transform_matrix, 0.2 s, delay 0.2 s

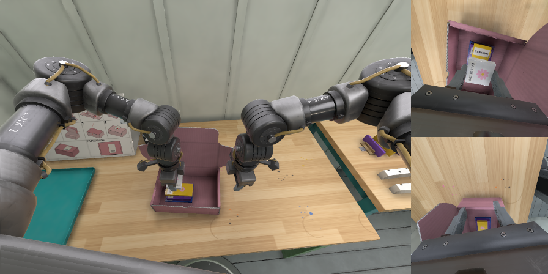R 417 -51 163, 8 10 -99, -96 -27 -10, 60. L 401 165 116, 0 0 -100, 100 9 0, 53. Base. Head 8 49. Camera 127 11 710, 64 9 -76, 14 -99 0
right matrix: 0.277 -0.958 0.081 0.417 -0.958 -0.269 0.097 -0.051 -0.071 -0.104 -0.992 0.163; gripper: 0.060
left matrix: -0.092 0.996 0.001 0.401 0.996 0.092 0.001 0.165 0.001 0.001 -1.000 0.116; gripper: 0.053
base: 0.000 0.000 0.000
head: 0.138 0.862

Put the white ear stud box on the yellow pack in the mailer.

right matrix: 0.277 -0.958 0.081 0.417 -0.958 -0.269 0.097 -0.052 -0.071 -0.104 -0.992 0.163
left matrix: -0.092 0.996 0.000 0.400 0.996 0.092 0.001 0.166 0.001 0.000 -1.000 0.082; gripper: 0.042
